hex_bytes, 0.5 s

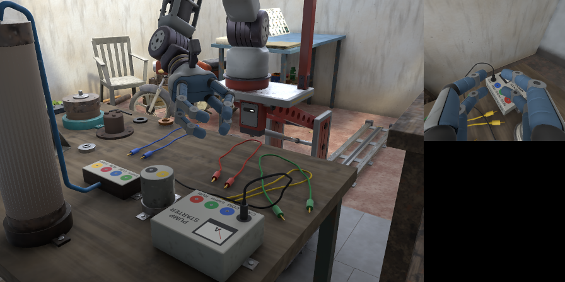R -1 209 606, 36 40 -84, -92 -2 -40, 24, tips 18 -20 147, 18 20 146, -18 20 147, -18 -20 147. Camera 395, 0 38 93, 100 1 0

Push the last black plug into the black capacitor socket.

6328CC4628E23CA6B3CFC800800800800800800800800800800800800
